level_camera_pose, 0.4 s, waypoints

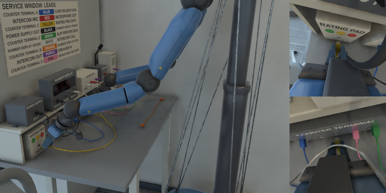R -291 602 1522, -52 84 15, 29 0 96, 17. L -410 600 1125, -59 79 17, 29 0 96, 17. Base. Camera 655, 0 32 95, 100 -1 0
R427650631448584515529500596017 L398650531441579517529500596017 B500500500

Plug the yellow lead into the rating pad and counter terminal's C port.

R426651631448584516529500596000 L396651532441579517528500596000
